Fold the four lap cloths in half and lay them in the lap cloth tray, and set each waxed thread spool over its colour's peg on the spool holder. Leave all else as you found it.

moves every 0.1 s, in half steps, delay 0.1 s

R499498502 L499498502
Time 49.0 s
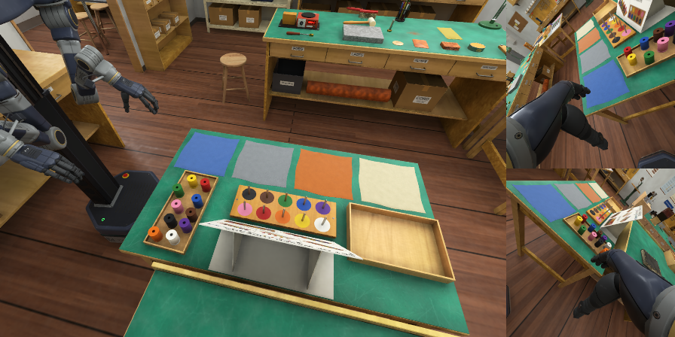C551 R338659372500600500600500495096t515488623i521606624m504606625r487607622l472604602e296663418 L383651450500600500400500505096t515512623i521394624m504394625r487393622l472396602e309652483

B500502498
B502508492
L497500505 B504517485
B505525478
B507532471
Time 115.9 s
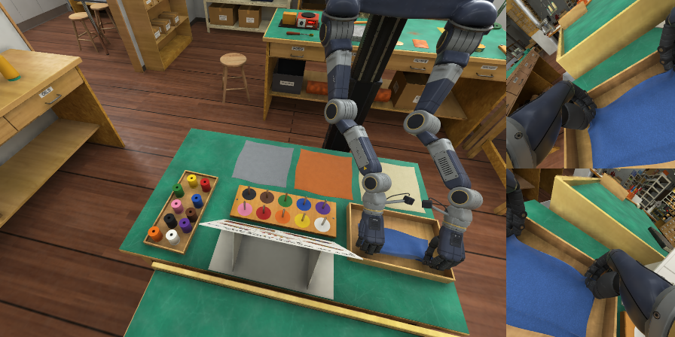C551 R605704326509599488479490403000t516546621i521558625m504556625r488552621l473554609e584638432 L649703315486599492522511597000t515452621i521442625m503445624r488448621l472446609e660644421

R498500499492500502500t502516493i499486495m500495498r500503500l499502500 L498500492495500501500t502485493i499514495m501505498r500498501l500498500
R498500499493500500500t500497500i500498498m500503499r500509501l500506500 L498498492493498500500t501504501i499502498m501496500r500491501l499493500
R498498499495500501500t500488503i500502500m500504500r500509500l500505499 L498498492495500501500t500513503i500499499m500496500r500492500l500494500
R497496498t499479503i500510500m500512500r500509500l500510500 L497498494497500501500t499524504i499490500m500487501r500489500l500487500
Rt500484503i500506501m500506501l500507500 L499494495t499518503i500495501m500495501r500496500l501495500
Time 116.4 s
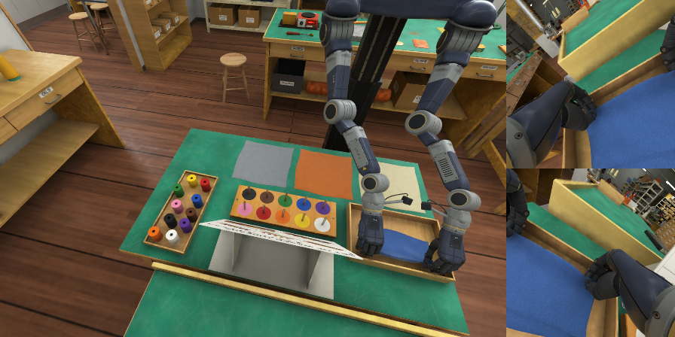C551 R604704325508598482479484404004t515540623i521559625m504559624r488560622l473559609e584639433 L649704312485598488522515596003t516459623i521441624m504441624r488441622l472440609e660643420

R500494500t500487501i500510501m500509501r500510500l500509500 Lt500514501i500490501m500490501r500490500l500491500
R500494500t500497500i500503500m500502500r500505500 L498492499t500502500i500498500m500495501r500496500l501497500
R499490502t500495500i500506500m500506500r500508500l500508500 L498490499t500505500i500494500m500488501r500492500l500492500
R498486503t500498500i500502500m500502500r500502500l500504500 L499486502t500501500i500499500m500491501r500498500l500497500
R498482503t500494500i500505500m500506500r500506500l500506500 L500482504t500505500i500494500m500487500r500494500l500493500
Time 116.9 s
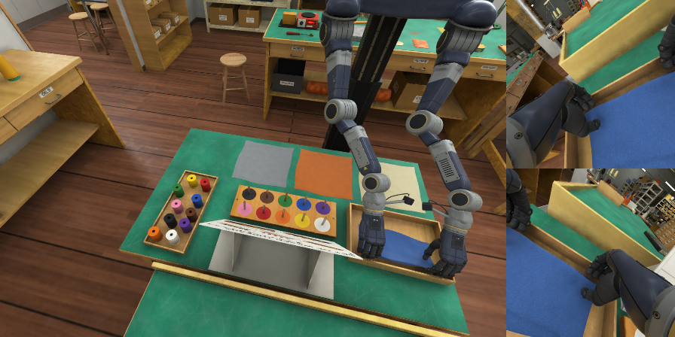C551 R604703324508598482479484404031t515524624i521570625m504570625r488570621l472572609e584638432 L648702311485598487521516596030t515476625i521430626m504432625r488430622l472428609e660642419

R499476506t500497500i500503500m500503500r500503500 L500478507t500502500i500498500m500494500r500498500l500497500
R499468509501500498500t500495500i500505500m500505500r500505500l500505500 L501468510t500506500i500495500r500494500l500494500e487498502
R501466510503500499500 L502466513503500499500t500504500m500501500
R502478508503500499500 L499478509i500497500r500497500
Rl500501500 L500492504
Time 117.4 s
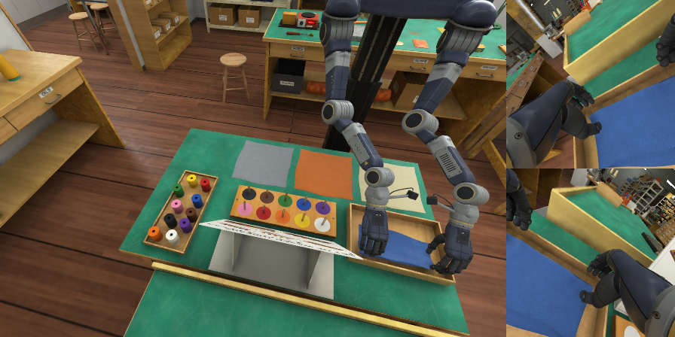C551 R604695325508598484478486403043t515518624i521576626m504576625r487576621l472578609e582640435 L649695313486598488521514597043t515482625i521425626m504423625r488423622l472421609e657643421

R499498502
hold
hold
hold
R507470520t500495500i500504500m500504500r500504500l500504500 L507470525503500499500t500505500i500496500m500496500r500496500l500496500
R514448540503500499500 L515448546
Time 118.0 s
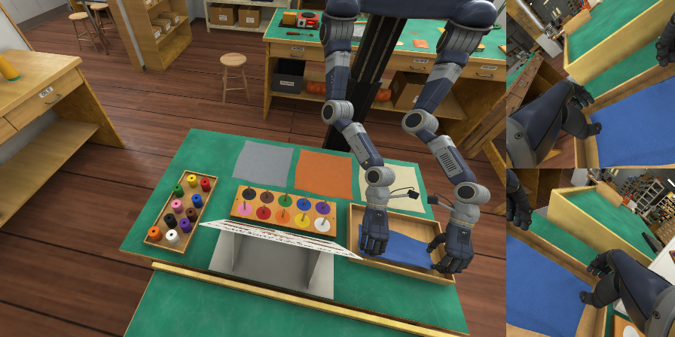C551 R604695325508598484478486403043t515518624i521576626m504576625r487576621l472578609e582640435 L649695313486598489521514597043t515482625i521424626m504423625r488423622l472421609e657643421

R517460554t500496500r500504500 L520458558503500499500
R519482559504500500500 L519482562
R519496562l500501500e492528534 L522496566504500500500
R520500565503500499500 L523500569
R521502572504500498500 L522500573504500500500
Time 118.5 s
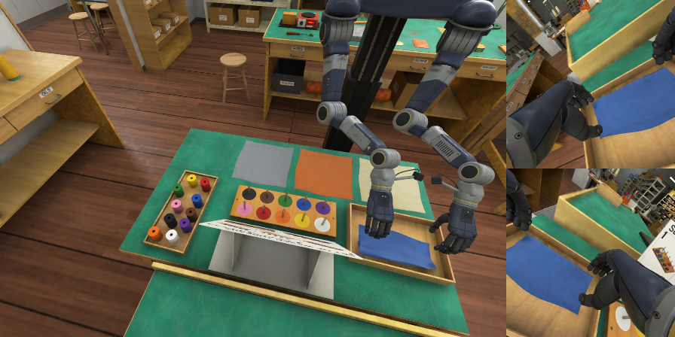C551 R609688341509599486478488403052t515513624i521580625m504580625r487581621l472583609e580651448 L654687330486599491521511597052t515487625i521420626m504419625r487419622l472417609e658653436

R523500576505500499500 L521500575
R524500579 L523500576504502498500
R525502577503500499500 L525502577505500499500e524524558
R524502574504500500500 L523504576504500500500e529520558
R522502573504498500500 L521504572
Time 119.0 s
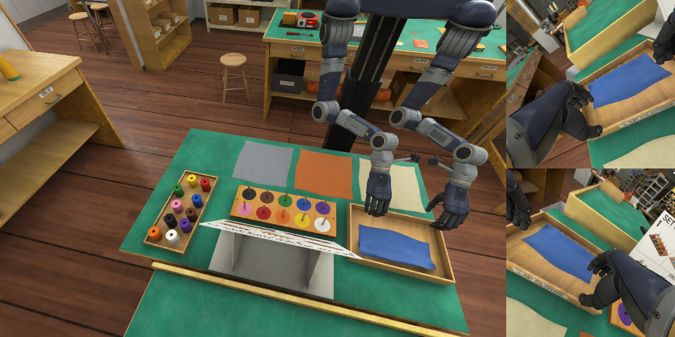C551 R616688362510599489478491403052t515513624i521580625m504580625r487581621l472583609e580658462 L661688351487599494521508597052t515487625i521420626m504419625r487419622l472417609e666660454

R522506573 L522506573503500499500
R522510573503500499500 L524508574504500500500
R524514574 L522512573
R524518574503500499500 L522518573503500499500
R523522571 L522524573503500499500
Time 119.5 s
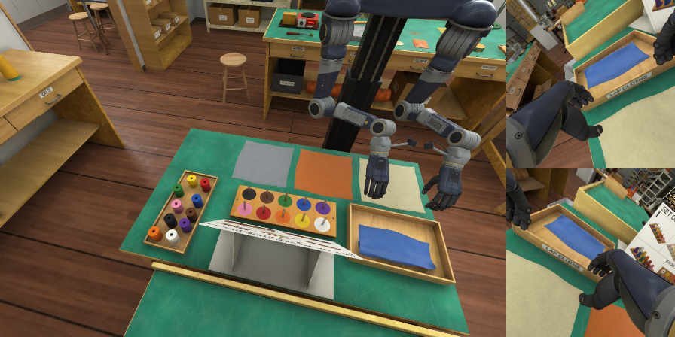C551 R622690380510599491478493403052t515513624i521580625m504580625r487581621l472583609e579662474 L667690369487599496522506597052t515487625i521420626m504419625r487419622l472417609e680663470

R523526569503500499500 L521526568503500499500
R518530564 L518530564
R516532556503500499500 L517532558504500500500
R514534543 L513532545
R510534531503500499500 L510532531
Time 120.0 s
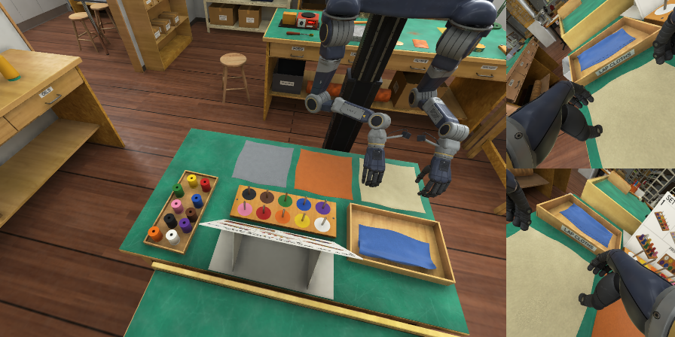C551 R628698398511599493478496403052t515513624i521580625m504580625r487581621l472583609e577663486 L673698387488599499521504598052t515487625i521420626m504419625r487419622l472417609e700657488

R504528521 L507528520
R500518512 L504518514
R500508507 L500510507
hold
hold
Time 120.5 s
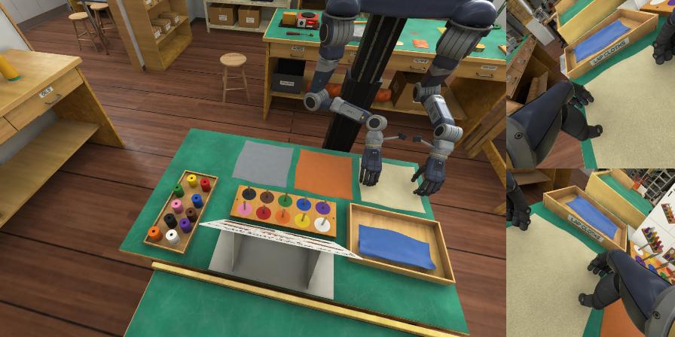C551 R630704403511599494478497402052t515513624i521580625m504580625r487581621l472583609e576663490 L674704392488599500521503598052t515487625i521420626m504419625r487419622l472417609e704654493

hold
hold
hold
R498498499
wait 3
R499504502 L499504502
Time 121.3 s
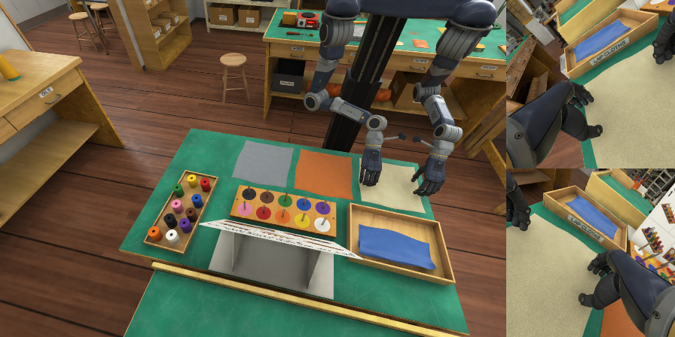C551 R629704403511599494478497402052t515513624i521580625m504580625r487581621l472583609e576663490 L674704392488599500521503598052t515487625i521420626m504419625r487419622l472417609e704654493

R499510502 L499510502
R499512502 L499510502
R499510502 L499510502
R501508503 L499508502
R501506503 L501504503
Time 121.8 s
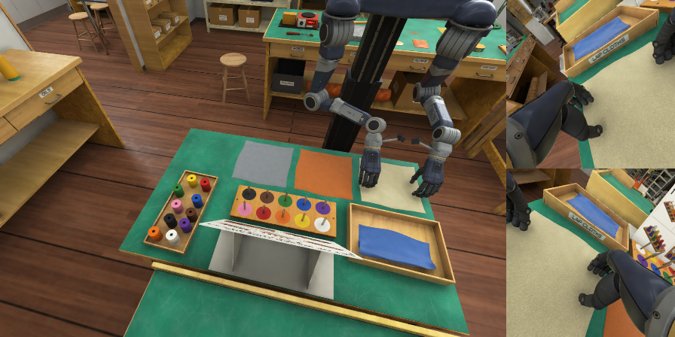C551 R629707403511599495478497402052t515513624i521580625m504580625r487581621l472583609e576663490 L674707392488599500521503598052t515487625i521420626m504419625r487419622l472417609e704654493

L500502504
R499502502 L498502503
L499502502
Lt501500500
Rt500501500m501501500
hold
Rr500497500l500497500 Lt501499500i500501500r500503500l500503500
Rt501508500i500496500m500498500r500493500l500493500 Lt501492499i500504499m500502499r500506500l500506500
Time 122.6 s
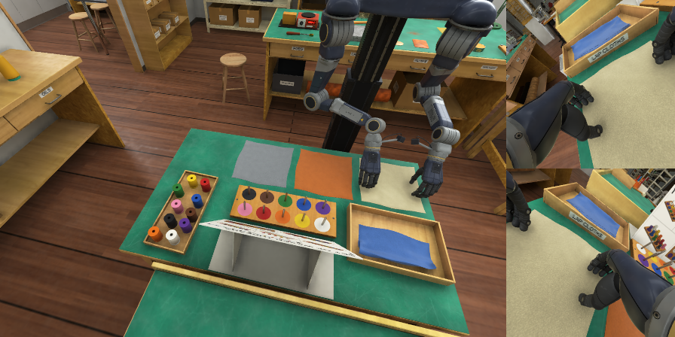C551 R630707403511599494478497402052t515513624i521580625m504580625r487581621l472582609e576663490 L674707392488599500521503598052t515487624i521420626m504419625r488420622l472418609e704654493

R499502502t501516498i500492499m500496499r500494500 Lt501485498i500508499m500504499
Rt502522496i499489498m500494499 Lt502480497i500510499m500506499
R497502501500500500500t501518497m500494499r500497500l500497500 Lt501486498m500505500r500503500l501503500
Rt500506499i500496500m500495500r500495500l500495500 Lt500496500m500505500r500505500l501505500
Rt499483503i501509502m499503501r500504500l500505500 Lt499515502i500492501m500498501r500496500l500496500
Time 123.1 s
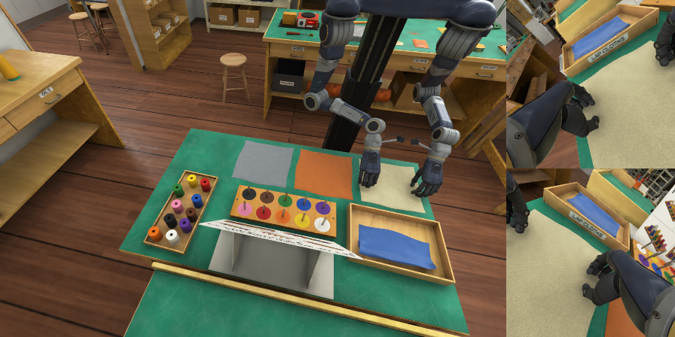C551 R629708403511599495478497402023t516533622i520569624m504575624r487573622l472574609e576663490 L674708392488599499522503598025t516468622i521431625m504425625r488427622l473425609e704654493

Rt499484503i501508502m499502502r500504500l500505500 Lt499514502i500493501m500499501r500496500l500496500
Lm500498501
Rm500502501 Lt500505501
R499502502t499496500
Rt499500500i500498499m500500501r500498500l501498500 Lt500500501i500501500r500503500l500503500
Ri500498500 Lt500495500i500503500m500501500r500506500l500506500
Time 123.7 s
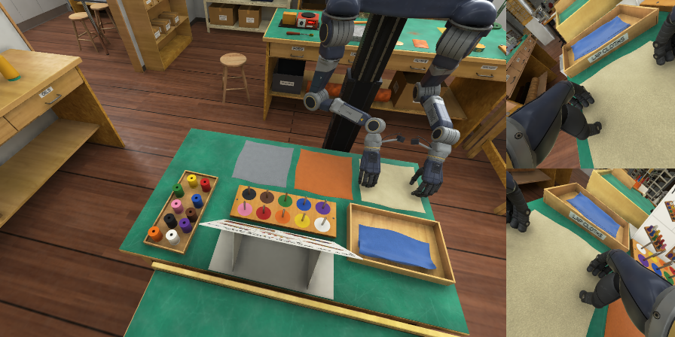C551 R629707403511599494478497402043t515518624i521576626m504576625r487577622l472579609e576663490 L674707392488599499521503598042t515481624i521424626m504424625r487423622l473421609e704654493

Rt500504500i500497500m500499500r500494500l500493500 Lt500490498i500505499m500502499
Rt501509499i500495500m500498499l500494500 Lt501488498i500506499m500504499r500504500l500504500
Rt501515497i499492498m500495498r500495500l500495500 Lt501489498i500505499r500503500l500503500
Rt502521494i499489497m500493498r500497500l500497500 Lt501489498i500506499m500505500
Rt501519495i499490498m500492499r500497500l500497500 Lt500490498i500507499m500506500r500503500l500503500
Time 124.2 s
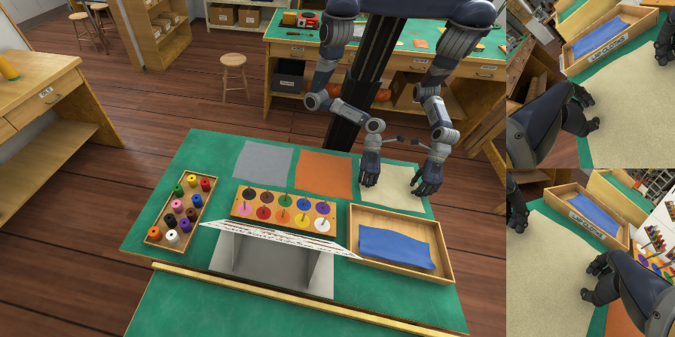C551 R629708403511599494478497402031t516526623i521570625m504574625r487570622l472572609e576663490 L674708392488599500522503598026t516470623i521431625m504426625r488430622l472428609e704654493

Rt501513496i500492498m500493499r500497500l500497500 Lt500491497i500507499m500506499r500503500l500503500
Rt498486505i501505503m500500502r500499500l501500500 Lt499510503i500498502m500502501r500500499l500500499
Ri501507503m500500502l500501500 Li500495502m500502501r500499500l500499500
Rt499486504i500505502m500499501r500499500l500499500 Lt499510503i500497501m500502501r500501500l500501500
Rt500496501m500499501 Lt500499500i500502500m500499500r500505500l500505500
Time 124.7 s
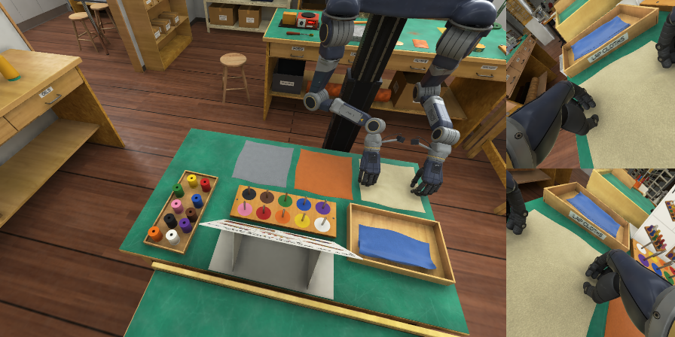C551 R629708403511599495478497402023t515529624i521567626m504567625r487568622l473570609e576663490 L674707392488599499522503598024t515471624i521433626m504432625r488432622l472430609e704654493

Rt500502501i500497500m500497501r500496500l500497500 Lt500498500m500504500r500504500l500504500
Rt501509498i500495499m500498500r500494500l500495500 Lt500494499i500503499m500502499r500504500l500504500
Rt502520494i500489497m500496498l500495500 Lt501485496i500507498m500505499r500503500
Rt502525491i499487496m500493497r500495500l500495500 Lt502475491i499512496m500508498l500503500
Rt499495502i500501501m500496500r500500499l500499500 Lt503476490i499512496m500508498
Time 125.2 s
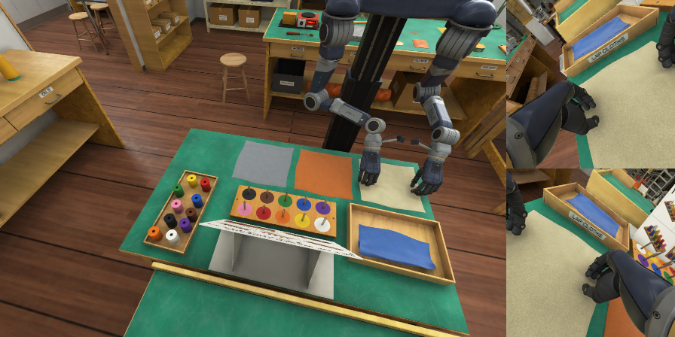C551 R629708403511599494478497402011t516537622i521561624m504565625r487562622l472564609e576663490 L674708392488599499522503598014t516465623i521438624m504433625r488438622l472436609e704654493

Rt499496502i500502501m500499501r500498500l500498500 Lt502482492i499510497m500508498r500502500l500503500
Rt501508497i500494498m500497499r500497500l500498500 Li500511496m500506498r500503500
Rt503524489i500486495m500493498l500497500 Lt502487494i500513496m500504499r500504500l500503500
Rt503523489i500487495r500497500 Lt499514506i501498502m500498503
Rt502520490i499487495m500492498l500498500 Li500500502m500500503r500501500
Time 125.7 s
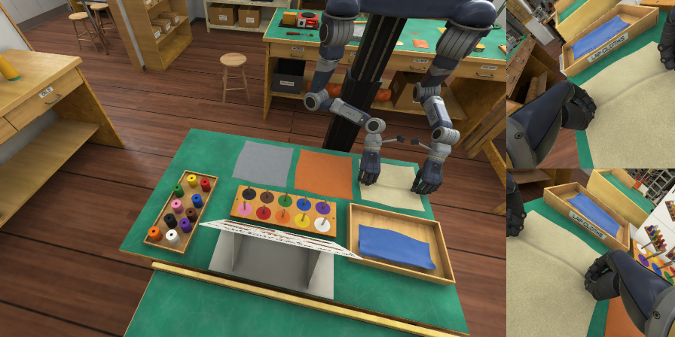C551 R629708403511599495478497402000t517545620i521556623m504561624r487558622l472561609e576663490 L674708392488599500522503598000t516449618i521443624m504443622r488441622l472439609e704654493

Ri499487495m501492497r500498500l500498500 Lt500508504i500499500m500497502r500502500l501502500
Rm501492497r500498500l500497500 L499498502t501493498i499505498m500501500r500503500l501503500
Rt503515492m501492497r500498500 Lt502486495i499507497m500502499r500504500l500503500
Rt503515492i498485494m500492497r500498500l501498500 Lt503478490i499511496m500505498
Rt503516492i497485494m500491497r500498500 Lt504475486i499514494m500506497r500501500l500501500
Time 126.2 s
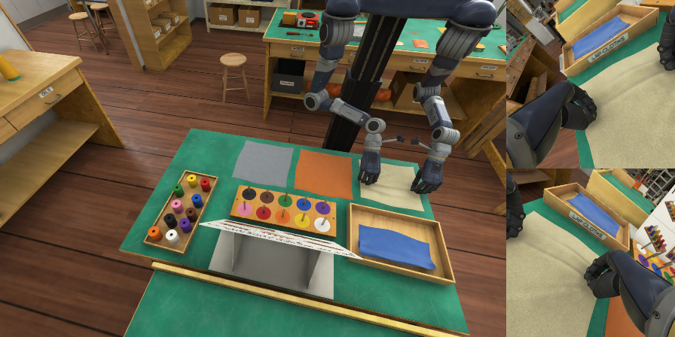C551 R630707403511599495478497402000t516552618i523555624m504559624r487555622l472557609e576663490 L674708392488599500521503598000t515454621i521444624m504444624r488446622l472444609e704654493

Rl500498500 Lt504476487i499515494
Rt504516491i497484493r500498500 Lt500506504i501502501m500501502r500505500l500505500
Rt504517490m501491496 Ll500505500
Rl500499500 Lt500505504i501504501m500502502r500505500l500505500
Ri500482492 Lt500499501i500506499m500504500r500503500l501504500
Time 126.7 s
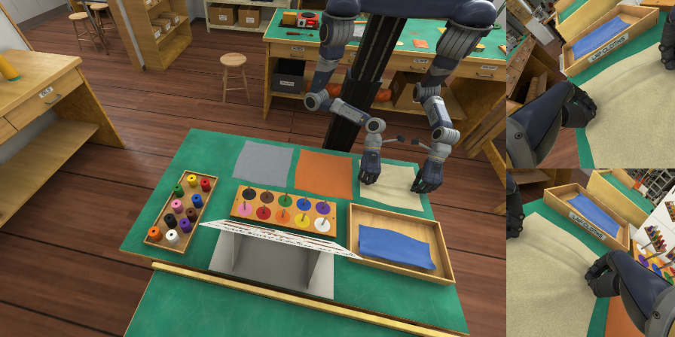C551 R630707402511599494478497402000t514552619i520556625m504558625r487552622l472555609e576663490 L674707392488599499521503598000t515455624i521444626m504447625r487451622l472448609e704654493

Lt500497500i500507499m500505500
Li500508499m500506500
hold
Ri497484493 Lt502487495i499509496m501505497
R499498502500500500500 L499498502500500500500t503472488i498515494m501508495
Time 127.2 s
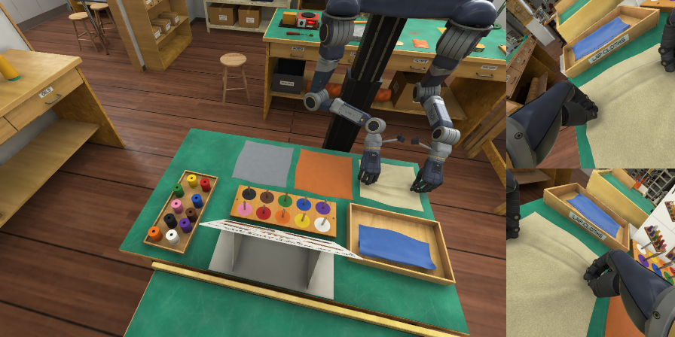C551 R630707402511599494478497402000t515552618i523554624m504558625r487552622l472554609e576663490 L674707392488599499521504598000t514457625i522449626m503450627r487453622l473452609e704654493

L499498502t505462480i497520490m501511493
R499500502m501490496
Lt506468483i496516492
Rr500499500 Lm503510495
Ri499482492 Lt502507502i500498501m502499500r500498500l500499500
Lt502510502i501498501m502499500r500496500l500496500
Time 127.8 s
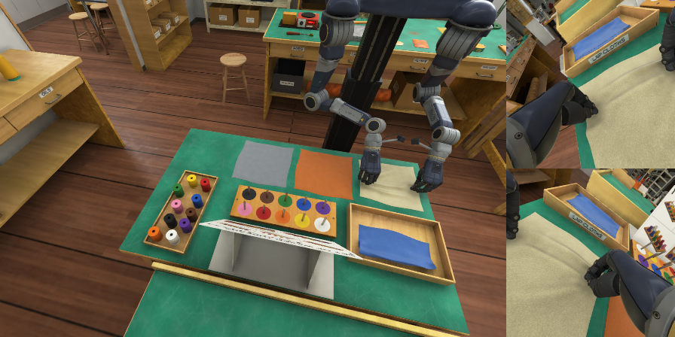C551 R630707402511599494478497402000t514552619i520556625m504558625r487552622l472554609e576663490 L674707392488599499521504598000t512447622i521451625m502451625r487453622l473452609e704654493

Rt505518490 Lt501509501i502498501m502499500
Lt500507500i501499500r500498500
Li501499500m500499500
R499500502t505515492i503483493m500493496r500502500l500501500 L499498502t499508501i501497501m499497501r500498500l499497500
R498496503503500499500t504498500i504496498m500502499r500509501l499509501 L501494503503500499500t499517502i503488503m499491501r499489501l499492501
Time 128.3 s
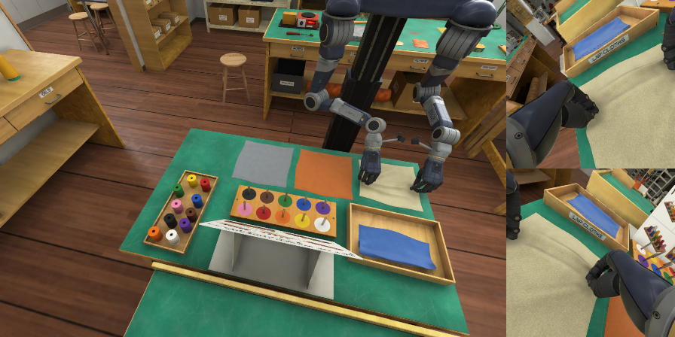C551 R630707403511599494478497402000t513551619i517556625m504558625r487551622l472554609e576663490 L674707392488599499521504598000t513452621i523451625m503450625r487449622l473448609e704654493

R498492503t502475505i502513500m500513500r500520501l499518501 L501490505t499529502i502476503m498474503r500478501l498482501
R497490501503500499500t503468506i501521501m500518501r500523500l500519500 L500490504503500499500t499530501i501476501m500478501r500476500l500477500
R498490499504500498500t501468505i501519501m500517501r500516499l501517499 L499492506505500499500t500519500i499482500m501481500l501482499
R498492499505500499500t500483501i501511500r500509499 L499492506505500499500i498490499m501492499l501490499
R498494499l501506499 L499494506t501502500i498497498m501496499l501495499
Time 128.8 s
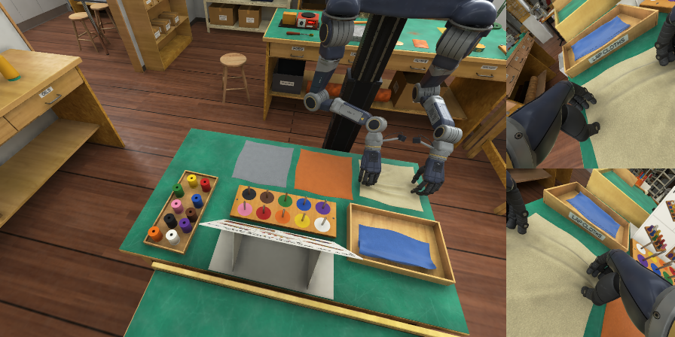C551 R629705403512599498478501402041t515520625i521575626m504576626r487576622l472577610e577663488 L674705393489599503522500598045t512484623i524423628m503424627r487423622l472423610e703655492

R498496499503500499500i500502500 L499496506503500499500i498499498
R498498499505500499500 L499500506505500499500t501500501
R498500499 L498500503505500499500i499500500
R498502499503500499500 L499502506t501499501
R497502501503500499500 L499502506503500499500
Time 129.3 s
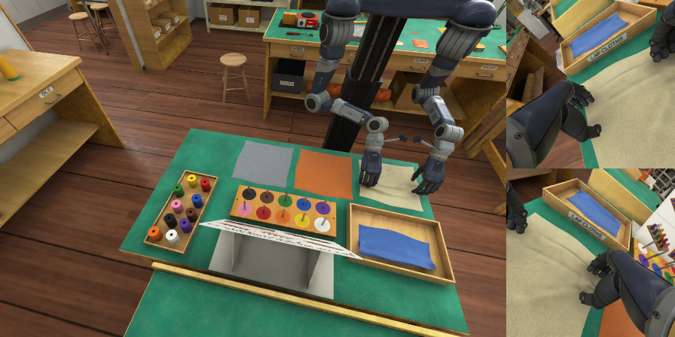C551 R629705402512599502478504402047t515516624i521578626m504578625r487578622l473580609e577663487 L674705394490599507521496598049t513485624i522422626m503422626r487422622l473419609e703656491

R497504501503500499500 L500502504t501499500i499501499
R497506501 L500504504
R497506501 L500504504t501500500
R499508502r500503501 L499504502
R499510502r500504501 L499504502
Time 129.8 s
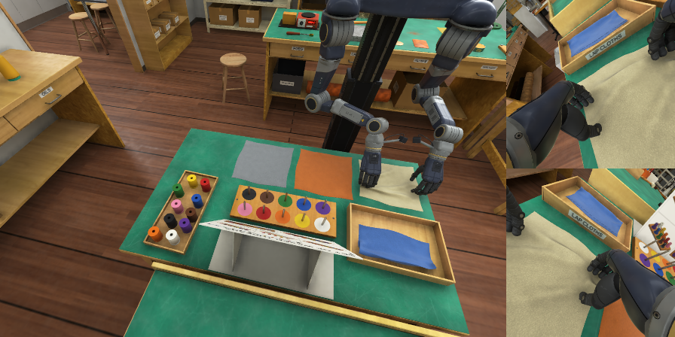C551 R629705402512599503478506403047t515516624i521578626m504577625r488575621l473581609e577663486 L674706395490599508521494598047t515484624i521423625m503422626r487422622l473419609e703655492

R499512502r500505501 L499504502
Rr500503500 L499504502
R499504502 L499504502
Rr500501500 Lm501500499
R501504503r500499500
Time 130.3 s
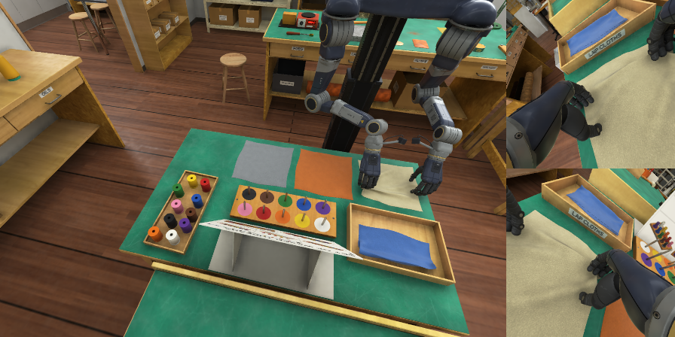C551 R628707401513599503478506403047t515516624i521578626m504577625r488580622l473581609e577663486 L674707395490599508521495598046t515484624i521423625m504422625r487422622l473419609e703655492

hold
hold
R500504507r500499500 L500502504
Rm501502501 L500502507m500500501
R502504513 L501502510
R503504515 L502502513
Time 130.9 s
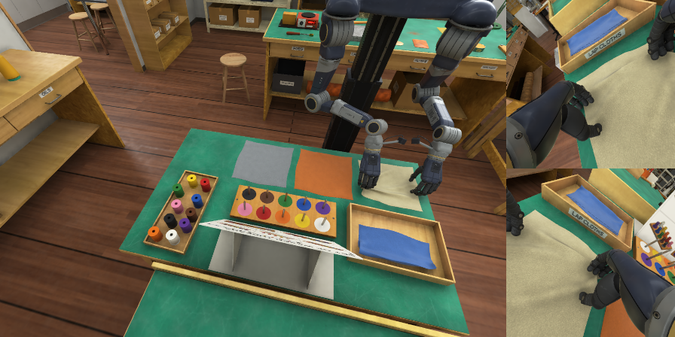C551 R628707402513599503478505403047t515516624i521578626m504578625r488579622l473581609e577663487 L674707395490599507521495598047t515484624i521423625m504421625r487422622l473419609e704655492

R505506519 L502502517
R506506522m500497501 L502504520m500504500
R507506525 L504504521m500505500
R507506525m500493500 L506504522m500506500
R505508524m500491500 L506504522
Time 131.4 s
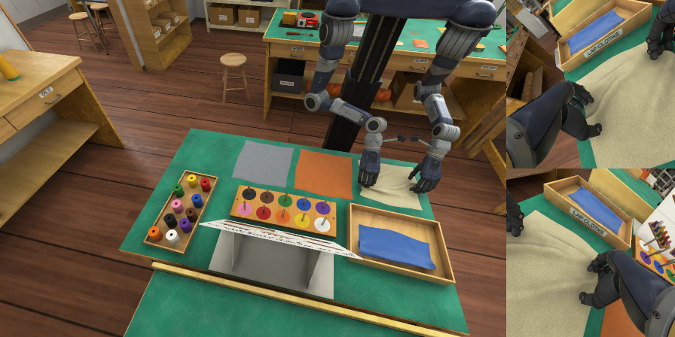C551 R629707405513599502478505403050t515516624i521578626m504584626r488578622l473581609e576663489 L675707398490599507522495598048t515484624i521423625m504419626r487422622l473419609e706653495

R505508524m500490499 L504504521m500506499
R504508525m499489499 L505504519m500506499
R503508523m499489499 L503504518m500506499
R502506520m499490499 L503502515
R503506518m500491499 L504502514m500504500
